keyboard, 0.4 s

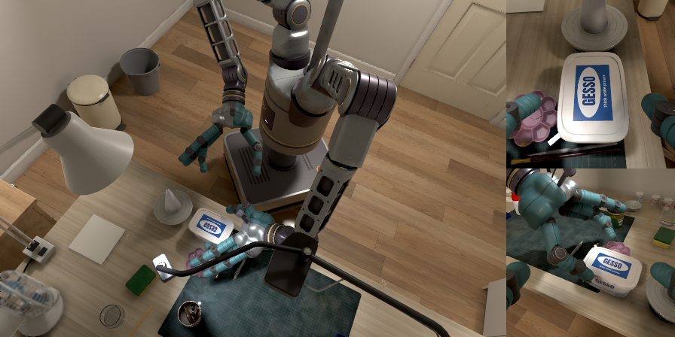R 3 1028 597, -1 38 -93, -100 0 2, 159, tips 0 -95 232, 37 164 206, 0 92 235, -37 161 210. L -20 1158 414, -70 64 32, 45 4 89, 132, tips 0 82 232, 37 -164 207, 0 -79 235, -37 -164 207. Camera 2017, 7 86 50, 100 -8 0

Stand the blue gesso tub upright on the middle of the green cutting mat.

L> a22 f38 w14
